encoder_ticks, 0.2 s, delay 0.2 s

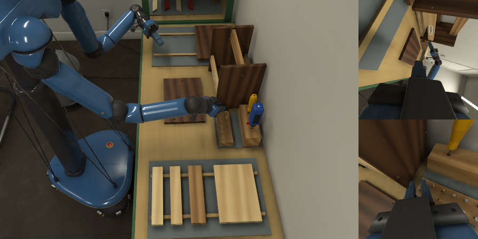R joints -4 29 70 29 -57 -39, 744 -81 86, 62 45 -64, 59 -81 0, 18. L joints 47 2 106 73 -104 14, 459 319 144, 58 -74 -34, 21 -27 94, 0. Torso joints 715. Base. Camera 526 -1026 1278, 1 59 -80, 100 -2 0
2005,2376,2843,2378,1400,1607,18,2584,2073,3251,2880,866,2206,0,715,0,0,2048

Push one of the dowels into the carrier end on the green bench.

2006,2375,2839,2380,1403,1604,18,2584,2074,3250,2880,866,2206,0,715,0,0,2048
